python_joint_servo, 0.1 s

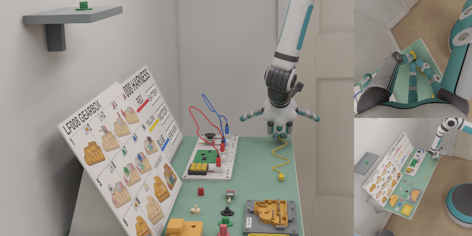R joints 8 60 104 -64 44 -23, 481 -220 33, -19 -60 -78, 23 74 -63, 9, tips 0 -11 147, 113 -36 129, 8 11 148, -8 10 148, -113 -37 129. Torso joints 778. Camera 1033 1455 521, -14 -96 -24, -99 15 -4
arm.servo_j([0.148, 1.046, 1.821, -1.115, 0.765, -0.395])
arm.gripper.move(0.009)
arm.move_thumb(0.000, -0.011, 0.147)
arm.move_index(0.113, -0.036, 0.129)
arm.move_middle(0.008, 0.011, 0.148)
arm.move_ring(-0.008, 0.010, 0.148)
arm.move_little(-0.113, -0.037, 0.129)
torso.move(0.778)

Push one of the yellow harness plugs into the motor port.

arm.servo_j([0.147, 1.039, 1.824, -1.110, 0.768, -0.401])
arm.gripper.move(0.005)
arm.move_middle(0.004, 0.010, 0.146)
arm.move_ring(-0.004, 0.009, 0.146)
